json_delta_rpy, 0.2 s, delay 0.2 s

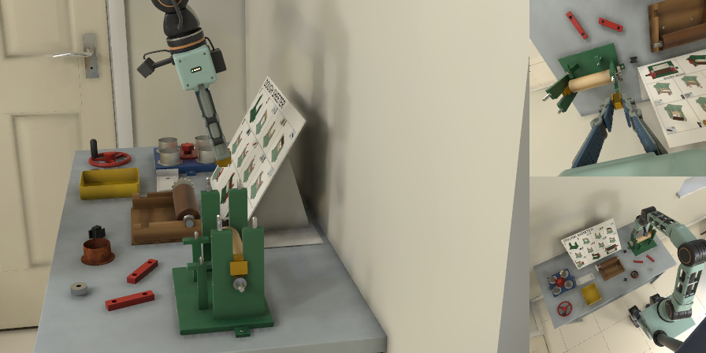R 608 -90 255, 26 0 -97, -1 100 -1, 20. Base. Camera 477 -1395 658, 15 93 -33, 99 -16 -1

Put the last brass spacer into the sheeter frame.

{"arm": {"position": {"x": 0.2, "y": -0.1, "z": -1.0}, "rotation": {"roll": 0.1, "pitch": 0.2, "yaw": -0.1}, "grip": 0.00}}
